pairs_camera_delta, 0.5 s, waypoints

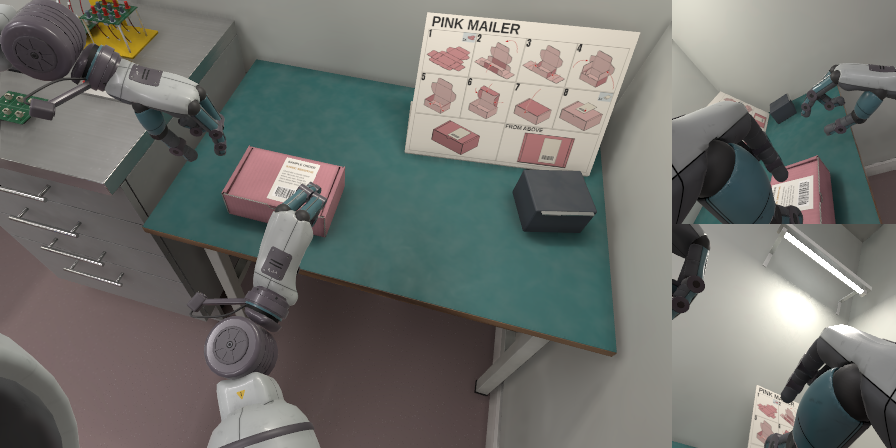R -45 -27 715, 31 -47 83, 30 -78 -55, 23, tips 21 28 153, 22 88 154, 9 54 93. L -222 -126 717, 25 55 79, -97 16 20, 17, tips 21 -31 153, 23 -84 155, 9 -54 93. Base. Camera 740, 0 -58 -82

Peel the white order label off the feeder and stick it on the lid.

done
